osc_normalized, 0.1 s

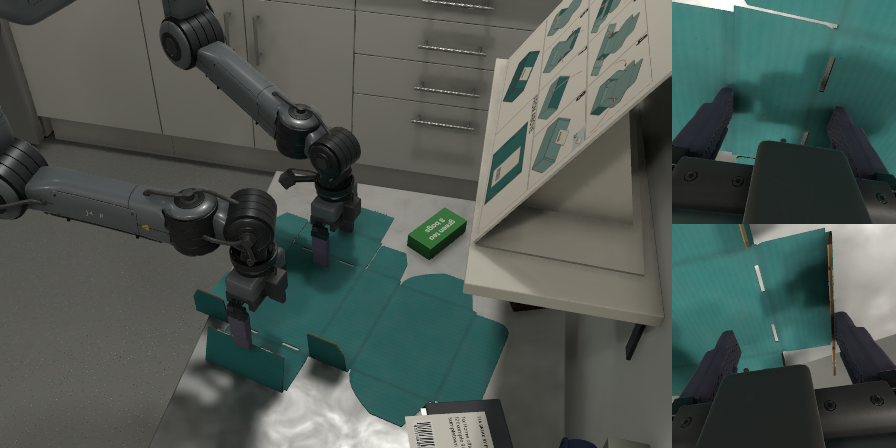R 427 -123 81, 0 1 -100, 1 -100 -1, 93. L 420 142 15, 0 0 -100, 2 -100 0, 94. Base. Camera 879 -754 990, -33 65 -68, 89 46 1

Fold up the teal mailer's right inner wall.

[0.001, 0.056, -0.084, 0.000, 0.000, 0.000, -1.00, 0.000, 0.000, 0.000, 0.000, 0.000, 0.000, -1.00, 0.000, 0.000, 0.000]
